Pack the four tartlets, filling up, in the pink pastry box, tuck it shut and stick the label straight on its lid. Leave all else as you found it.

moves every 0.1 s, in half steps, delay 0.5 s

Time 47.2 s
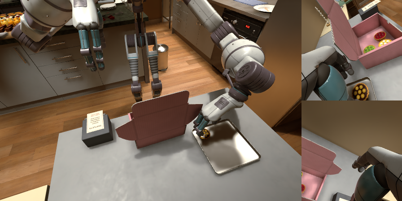C546 R455557361500600500513500401119t521486652i530630654m506630655e358561420 L554632338499600501588501547066t521485653i530399655m506399654e598588455

L501544503
L501558503
L503550499
L514532508
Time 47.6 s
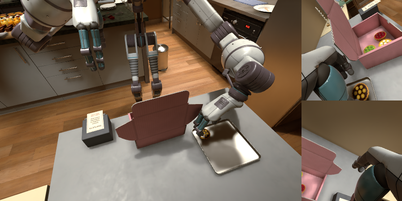C546 R455557361500600500513500401119t521486652i530630654m506630655e358561420 L553632338499600500588501547066t521485653i530399655m506399654e598588455

L528510515498500499500
L537500520
L532500517
L514508508
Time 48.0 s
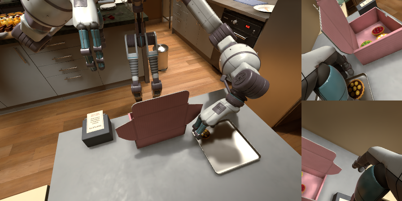C546 R455557361500600500513500401119t521486652i530630654m506630655e358561420 L554641338499600501588501547066t521485653i530399655m506399654e597591456

L496514498
L491512495
L495504497
hold
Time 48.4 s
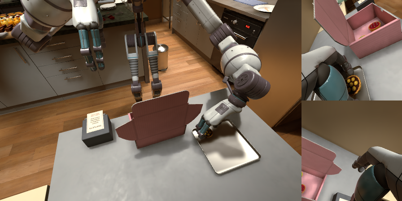C546 R455556361500600500513500401119t521486652i530630654m506630655e358561420 L559644341499600500588501547066t521485653i530399655m506399654e599592459

Lt500498500i500502500m500502500
L502500501t500494500i500505500m500505500
Li500509500m500508500
Li500505500m500505500
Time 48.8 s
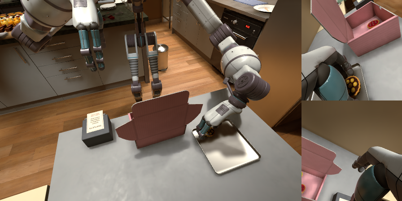C546 R455557361500600500513500401119t521486652i530630654m506630655e358561420 L559646341499600500588501547066t521485653i530399655m506399654e599593460

Lt500496500i500505500m500505500
Li500503500m500504500
Lt500496500
Lt500499500i500501500m501500500
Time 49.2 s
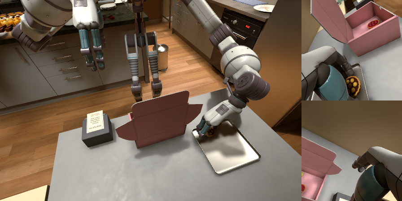C546 R455557361500600500513500401119t521486652i530630654m506630655e358561420 L560646341499600500588501547060t521482653i530402655m506402654e599593460

L500496500t500497500i500501500
L502476501
L504452500t500496499i500503499m500503499e519480499
L518428501497500501500
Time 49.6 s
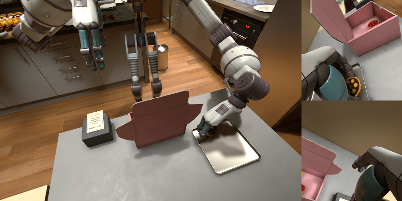C546 R455557361500600500513500401119t521486652i530630654m506630655e358561420 L560646341499600500588501547051t521479653i530408655m506408655e599593460

L530416507496500503500
L532418533493500505500i500502500
L521430563487500507500
L501448587483498507500
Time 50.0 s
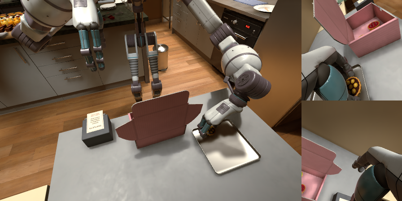C546 R455557361500600500513500401119t521486652i530630654m506630655e358561420 L560643341499600500588501547050t521478654i530408655m506407655e599592460

L477456594481498506500
L443468576486500506500
L414478547488500505500
L394490516493500505500
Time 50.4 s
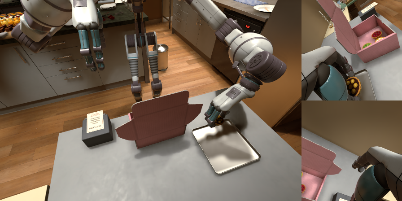C546 R455557361500600500513500401119t521486652i530630654m506630655e358561420 L565626345498600495588505547050t521478653i530409654m506408654e607587464

L391496496
L392496481
L394498473
L393502470
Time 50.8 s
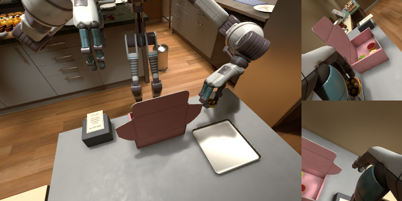C546 R455556362500600500513500401119t521486652i530630654m506630655e358561420 L558617362495598482587513547050t521478653i530409654m506408654e618589483

L395502467497500501500
L396504465
L399508464
L403512466e438510446
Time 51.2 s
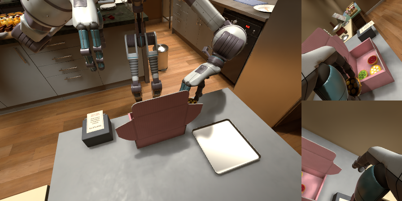C546 R455557361500600500513500401119t521486652i530630654m506630655e358561420 L535616360493598481587515547050t521478653i530409654m506408654e611595479

L410514470
L428520477
L452524483
L477516492
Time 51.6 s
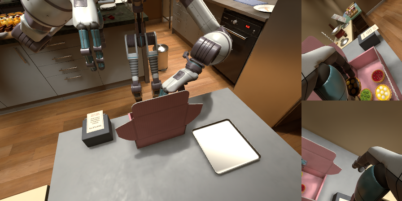C546 R455557361500600500513500401119t521486652i530630654m506630655e358561420 L513617353493598480587516547050t521478653i530409654m506408654e598599466

hold
Lt501496500m499501500
hold
L500504500
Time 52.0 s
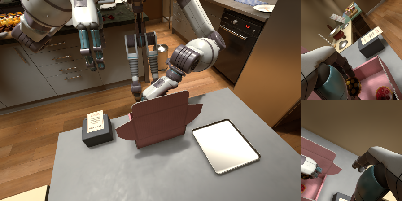C546 R455557361500600500513500401119t521486652i530630654m506630655e358561420 L496621347493598480587515547050t521478653i530409654m506408654e586601456

L497524496
L498546492
L497564489499500502500
L499570486499498502500
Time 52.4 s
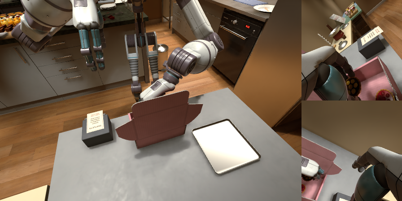C546 R455557361500600500513500401119t521486652i530630654m506630655e358561420 L494622346493598480587516547050t522478653i530409654m506408654e583602456

L498568487
L497558489500500500500
L496542491
L497528494t500497500
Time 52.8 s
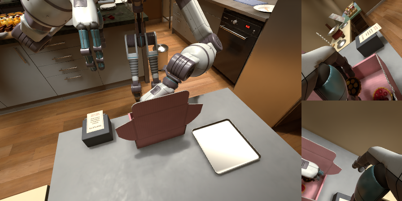C546 R455557361500600500513500401119t521486652i530630654m506630655e358561420 L493629345493598480587516547049t522478653i530409654m505408654e582604456

L499514497t500499500i500501500
Lt500501500i500499500m500499500
hold
Lt500501500i500499500m500498500
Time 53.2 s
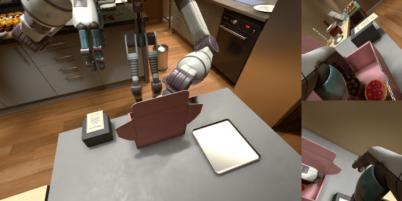C546 R455557361500600500513500401119t521486652i530630654m506630655e358561420 L493642343492598480586516548049t522478653i530409654m505408654e579607458

Lt500501500i500499500m500498500
Lt500502500i500496500m500496500
hold
Lt500501500
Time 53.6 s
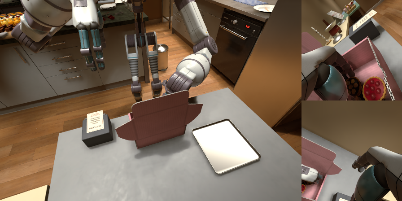C546 R455557361500600500513500401119t521486652i530630654m506630655e358561420 L493645342492598480586517548051t522479653i530408655m505407654e577608458

Lm501500500
hold
hold
R503502495500492500500t500503501i500497501m500497500 L503480504t500499500
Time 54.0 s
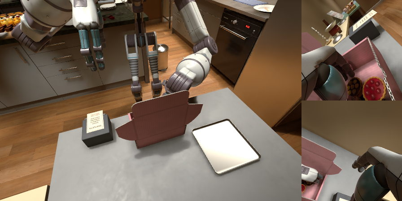C546 R455557361500600500513500401119t521486652i530630654m506630655e358561420 L493645342492598480586517548055t522480653i530405655m505404654e577608458

R505506491499482502500t500506501i500493501m500493500 L506454510500502500500
R507508488498472504500t500510501i500490501m500490500 L511428513499508497500
R510510485498466504500t500511501i500490500m500489500 L517414516501514494500
R510512481497464501500t500511500i500490500m500489500 L525408513502524492500
R511514479497464501500t500511500i500490500m500489500 L532414513503530490500
R511516479498462504500t500510500i500490500m500489500 L534426509501534489500
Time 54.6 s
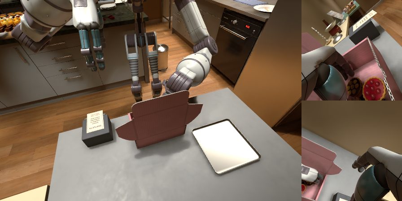C546 R455557361500600500515500401119t521487652i530629654m506630654e358561420 L493644342492598480586517548057t522481653i530404655m506403654e578608458

R511514479498462504500t500510500i500489500m500489500 L533438506501534489500
R511514479496462503500t500511500i500489500m500489500 L534446505502534488500
R511514479497462501500t500510500i500490500m500490500 L534446505502536488500
R510516478499462502500t500508500i500496500m500495500 L538446502502536488500
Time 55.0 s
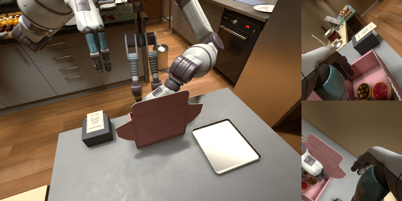C546 R457559357497600498538499407096t522500654i530616655m506617654e357562421 L496627345494598480591513538056t522480653i530404655m506403654e584601455

R511516476498462504500t500502500i500497500m500496500 L542446502504534488500
R513518475498462504500t500502500 L550440500502534488500
R514518474496464503500t500502500i500495500m500497500 L560436498502534488500
R514520474496464503500t500500499i500499500m500499500 L569438494502534488500
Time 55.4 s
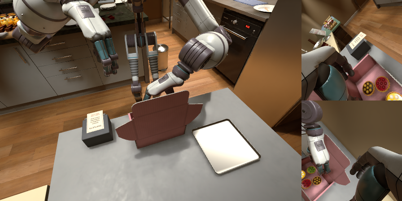C546 R459562353495600495562499421070t522512654i530603655m506603654e357562422 L503613347497598481599506515056t522480653i530404655m506403654e588591448

R515522472498462504500t500501500 L576448489502534488500
R513524471499462502500m500501500 L577470480502534488500
R513524471498462504500 L571492472502532488500
R512524473498462504500 L554516475503524490500
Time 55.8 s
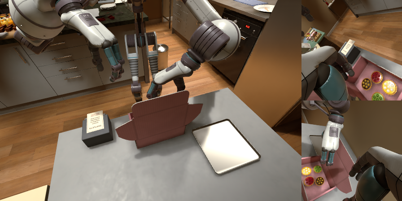C546 R462565348495600493582500442058t522519654i530597655m506597655e359563420 L512601348500598481599498489056t522480653i530404655m506403654e590580442

R510522473498462504500 L535526482501514494500
R511522476496462503500 L518522492500506496500
R509520480496462503500 L506506497499502497500
R509518482498464504500
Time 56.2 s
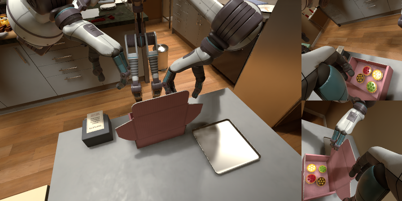C546 R465570342495599490594501467056t522520653i530596655m506596654e364564417 L527590346503598481593490465056t522480653i530404655m506403654e593569437

R507520483498464504500
R507520483497462505500e531486480
R505520482497462505500e531484480
R507518483498462504500e535486480
